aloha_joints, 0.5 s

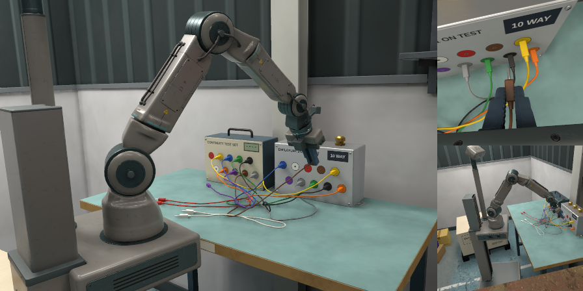R joints 24 29 17 102 -3 21 -12, 666 -88 170, 50 3 -87, 6 -100 0, 11. Torso joints 573. Base. Camera -335 -818 450, 63 76 -18, 77 -64 -4
[0.418, 0.505, 0.298, 1.783, -0.047, 0.363, -0.217, 0.10, 0.573, 0.000, 0.000, 0.000]

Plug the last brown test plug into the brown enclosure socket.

[0.444, 0.661, 0.376, 1.672, -0.068, 0.358, -0.349, 0.00, 0.573, 0.000, 0.000, 0.000]
